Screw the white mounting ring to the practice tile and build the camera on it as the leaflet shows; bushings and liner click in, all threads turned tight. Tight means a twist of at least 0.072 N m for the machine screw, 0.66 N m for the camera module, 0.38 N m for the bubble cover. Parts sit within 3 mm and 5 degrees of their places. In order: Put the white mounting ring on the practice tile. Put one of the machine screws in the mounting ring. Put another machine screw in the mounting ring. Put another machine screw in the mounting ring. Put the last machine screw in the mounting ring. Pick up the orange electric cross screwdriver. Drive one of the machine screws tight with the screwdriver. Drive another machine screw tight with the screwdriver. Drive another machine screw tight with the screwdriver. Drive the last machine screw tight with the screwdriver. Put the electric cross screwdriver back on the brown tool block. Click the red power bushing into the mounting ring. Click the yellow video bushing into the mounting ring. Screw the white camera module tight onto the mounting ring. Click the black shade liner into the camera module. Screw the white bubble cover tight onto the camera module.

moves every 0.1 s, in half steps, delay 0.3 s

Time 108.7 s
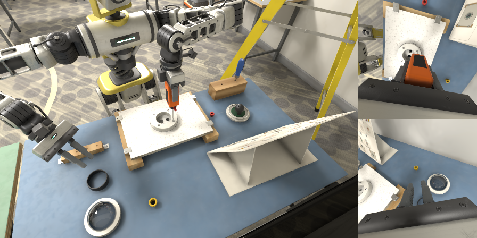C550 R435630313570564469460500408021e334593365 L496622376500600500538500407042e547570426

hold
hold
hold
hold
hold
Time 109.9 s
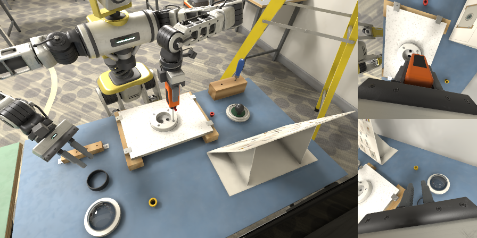C550 R435630313570564469460500408021e334592365 L496622375500600500540500408042e547570426

L496474511
L492486523
L484492545500502500500
L475496563e511488523
L475500561500502500500e510488521
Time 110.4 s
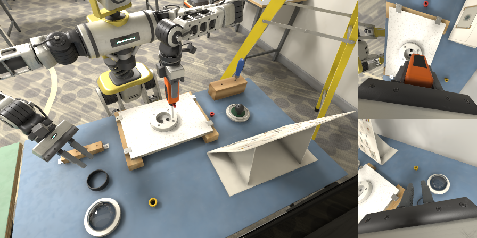C550 R435630313570564469460500408021e334593365 L495618377500600500539500408042e547568426

L484504545502502501500e507494515
L491508524
L497512509
L498512499
L500512500
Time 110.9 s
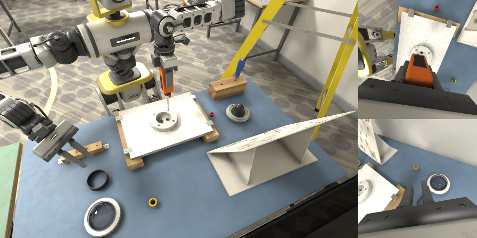C550 R435630313570564469460500408021e334592365 L490618391500600500538500407042e549566431

L500512500
L500512500
L500514500
L500516500
hold
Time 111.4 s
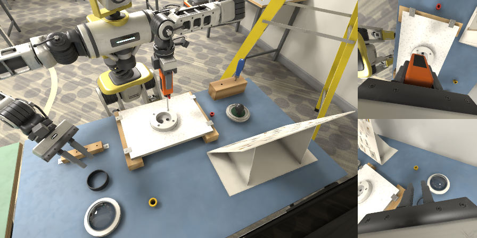C550 R435630313570564469460500408021e334592365 L490621391500600500538500407042e550567431

hold
hold
hold
hold
L502516501
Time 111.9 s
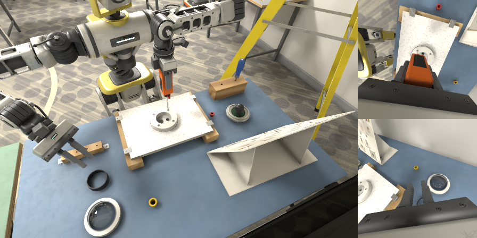C550 R435630313570564469460500408021e334592365 L490621391500600500538500407042e550567431

hold
hold
L500516500
L500516500
hold
